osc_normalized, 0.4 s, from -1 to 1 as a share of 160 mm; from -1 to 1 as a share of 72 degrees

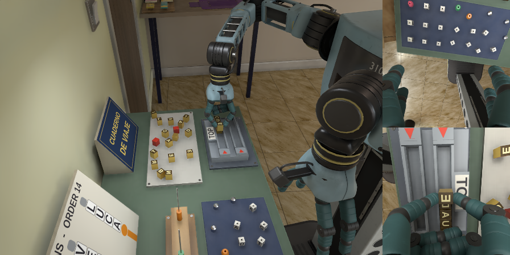R 374 -235 945, 3 13 -99, 99 -15 1, 15, tips 19 -16 131, 19 15 131, -19 -19 81, -19 12 105. L 360 241 1091, 0 0 -100, 0 -100 0, 112, tips 19 66 131, 19 -66 131, -19 -66 131, -19 66 131. Base. Camera 607 480 1504, -15 -77 -62, -98 21 -3

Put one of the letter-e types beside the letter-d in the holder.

[0.002, -0.001, -0.022, 0.000, 0.000, 0.000, 1.00, 0.000, 0.000, 0.000, 0.000, 0.000, 0.000, 0.000, 0.000, 0.000, 0.000, 0.000, 0.000, 0.000, 0.000, 0.000, 0.000, 0.000, 0.000, -1.00, 0.000, 0.000, 0.000, 0.000, 0.000, 0.000, 0.000, 0.000, 0.000, 0.000, 0.000, 0.000, 0.000, 0.000, 0.000]
